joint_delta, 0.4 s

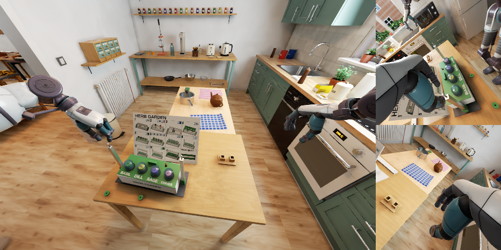R joints 107 85 -88 122 74 -60 31, 597 -403 345, 0 0 -100, 98 19 0, 53, tips 21 21 154, 34 94 155, 9 94 155. L joints 90 88 -77 109 124 -73 -73, 503 437 301, 3 -2 -100, -4 100 -2, 16, tips 21 -33 153, 23 -84 155, 8 -55 93. Torso joints 530. Base. Camera 160 10 715, 75 9 -65, 12 -99 0

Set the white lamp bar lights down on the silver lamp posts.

R500501500500500500500501t500499500m500500500 L504512513522471553618499t500500500i501500500m500500500 B500500500
